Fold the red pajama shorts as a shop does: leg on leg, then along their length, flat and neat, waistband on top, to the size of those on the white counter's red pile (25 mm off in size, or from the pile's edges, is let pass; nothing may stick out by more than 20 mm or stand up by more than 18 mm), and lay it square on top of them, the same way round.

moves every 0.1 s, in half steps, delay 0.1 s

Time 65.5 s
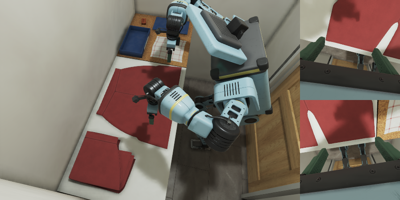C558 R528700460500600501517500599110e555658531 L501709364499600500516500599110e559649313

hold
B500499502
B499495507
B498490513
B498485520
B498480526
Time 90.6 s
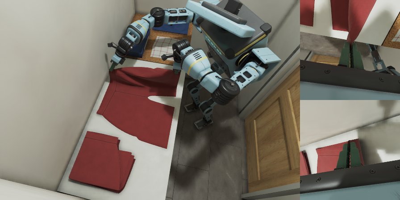C558 R432732456447581475520541589004e509686530 L537714435502599512521488597004e583669368

R495488479493500503500 L488484452510500497500
R496490482493500503500 L490486453510500497500
R496492482 L490488456510500497500
R497494480496500502500 L489492457511500498500e522506479
R497494480496500502500 L489494457511500498500
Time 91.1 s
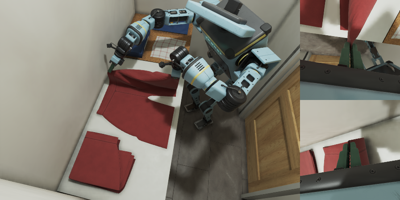C558 R431729451446579471519546587004e510686526 L534710422505597522521478595004e589672361

R496492482496500502500 L491494459512500497500
R496492482 L492496460512500497500
R497496483497500500500 L491498461511500498500
R496496485 L491496464511500498500
R496496485497500500500 L493496465510500497500
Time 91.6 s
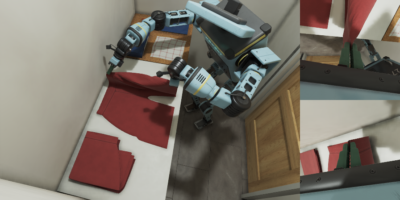C558 R430728446445577469518548586004e511686521 L531709411507594533520467592004e593675357

R496496485497500500500 L493498468510500497500
R495498486497500500500 L492498470508500499500
R497498488 L493498473508500499500
R497498490 L495500476507500497500
R498498489497500500500 L497500480506500499500
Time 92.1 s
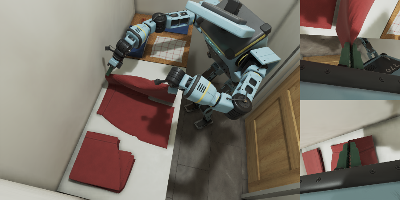C558 R429727443445577467518549585004e512687517 L529709403509591540520459589004e595678356

L497500488
hold
hold
L502500501
hold
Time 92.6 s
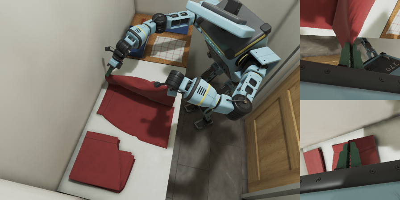C558 R429727442445576466518550585004e512687516 L529709401509591541520458589004e595679355

hold
hold
hold
hold
hold
hold
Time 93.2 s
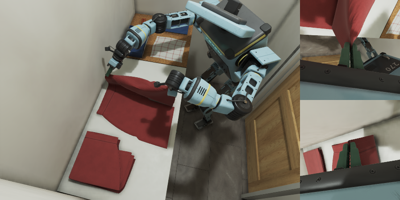C558 R429727442445576466518550585004e512687516 L529709401509591541520458589004e595679355

hold
R499500502 L500498500501500498500 B500501500
R500500503 L500498503
R502500504 L502500504 B501501500
R501500506 L501500506 B502502500
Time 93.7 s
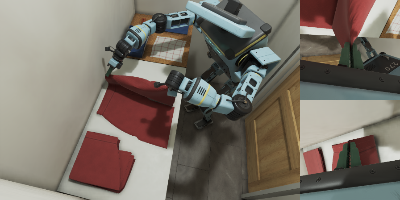C558 R429727442445576466518550585004e512687517 L529709401509591541519457588004e595679355

R501500506 L501500506 B502503500
R502500504 L503500507 B503503500
R503498507 L504500508 B503504500
R502500511 L502500511 B503504500
R501500513 L502500511e500494500 B503504500
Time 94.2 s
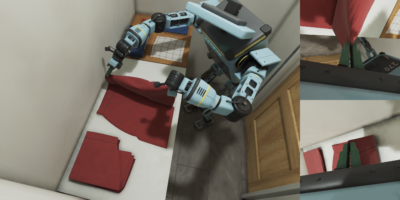C558 R429727442445576467518550584004e510687518 L529709401509591541519457588004e594679353

R503498512 L503500512e500494500 B504505500
R504500515 L503500512e498498499 B504506500
R502502514 L503500512e498500499 B504506500
R504500515 L505498516e497498500 B505506500
R504498518 L504498518e497498500 B505507500
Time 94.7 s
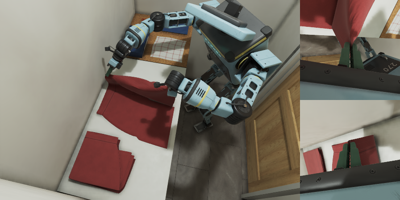C558 R429727442445576466518550585004e508686520 L529709401509591541519457588004e593678349

R504500518 L503500520e497500500 B506508500
R504500518 L506500519e497500500 B506508500
R504500518 L506500519e497500500 B506508500
R504500522 L505500521e496500502 B506509500
R505498524 L505500524e496498502 B507509500
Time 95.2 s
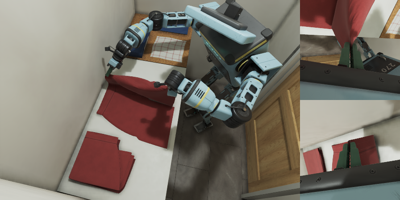C558 R429727442445576466518550585004e506685521 L529709401509591541519458588004e591678344

R506498522 L506500522 B507510500
R505500524 L505500524 B508510500
R507502525 L507500525 B508510500
R506500526 L506500526 B508511500
R504500528 L507500527 B508511500
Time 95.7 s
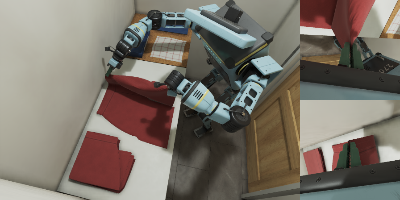C558 R429727442445576466518550584004e504685523 L529709401509591541519457588004e588677339

R506498526e502490531 L508498526 B508511500
R507498527 L507498527 B508512500
R507500527 L506500529 B509512500
R506500529 L506500529e495490506 B509512500
R507502532 L506500529 B509512500
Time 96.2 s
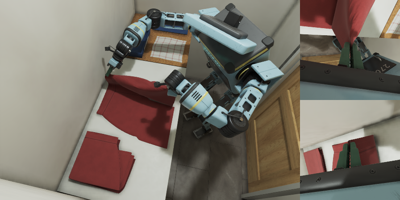C558 R429727442445576466518550584004e503684523 L529709401509590542519457588004e584676333

R507500532 L508500530 B510513500
R508498530 L509498531 B510513500
R508500530 L508500530 B510513500
R507500532 L508500530 B510513500
R507500535 L508500533 B510514500
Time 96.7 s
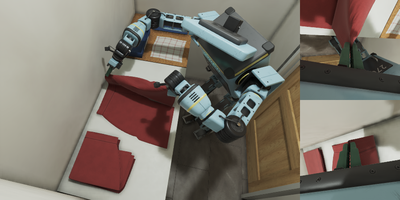C558 R429727442445576466518550584004e503684524 L529709401509590542519457588004e579675327

R508500533 L508500533 B510514500
R508500530 L509500531 B510513501
R507500532 L508498533 B510513501
R507500535 L507498535 B510514500
R507500535 L508500533 B510514499
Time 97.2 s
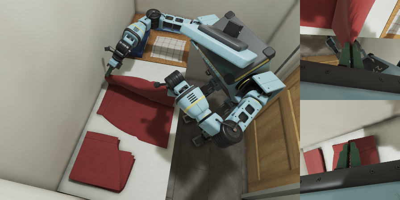C558 R429727442445576466518550585004e503684523 L529709401509590542519457588004e573675321

R508500533 L509500531 B510514500
R508500533 L508500533 B510514500
R508500533 L508500533e488488516 B510514500
R508500533 L510500534 B511514500
R508500533 L508500533 B511514500
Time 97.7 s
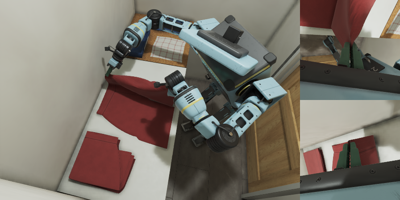C558 R429727442445576466518550584004e504685522 L529709401509590542519457588004e567672316

R508500533 L507500532 B510514500
R507500535 L508498533 B510514500
R508498533 L510498534 B510514500
R507500532 L508500530 B510513500
R507500532 L508500530 B510513500
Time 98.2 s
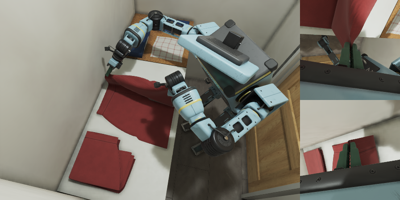C558 R429727441445576466518550585004e506685521 L529709401509590542519457588004e561671312

R508500533 L508500533 B510513500
R508500530 L509500531 B509513500
R508500530 L508500530 B509513501
R508500530 L508500530 B509513500
R506500529 L506500529 B509512500
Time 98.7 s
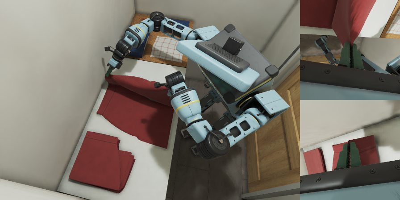C558 R429727441445576466518550585004e509686519 L529709401509590542519457588004e556670309

R506500529 L506500529e492484521 B509512500
R506500529e516494519 L506498529e493484520 B509512500
R507500527 L508498526e490494520 B509511500
R506498526 L507500525 B508511500
R504500528 L506502526 B508511500
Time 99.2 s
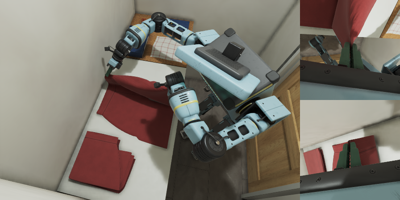C558 R429727441445577466518550585004e511685516 L529709401509590542519457588004e551668306

R506500526 L507500525 B508510500
R505500524 L505500524 B507510500
R505500524 L505500524 B507510500
R506498522 L506500522 B507509500
R505500521 L506498522 B507509500
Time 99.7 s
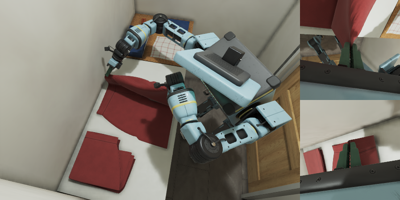C558 R429727441445576466518550585004e514686514 L529709401509590542519457588004e547667305

R503502520 L505500521 B506508500
R503500520 L504500518 B506508500
R504498518 L504500518 B506508500
R504500518 L504500518 B505507500
R504500515 L504500515 B505506500
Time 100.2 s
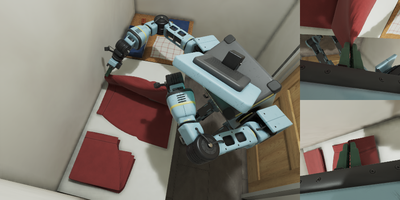C558 R429727441445577466518550585004e516687512 L529709401509590542519457588004e545666304

R504500515 L505498516 B505506500
R502500514 L504498515 B504506500
R503498512 L502500511 B503506500
R503498512 L503500510 B503505500
R502498511 L503500510 B503504500
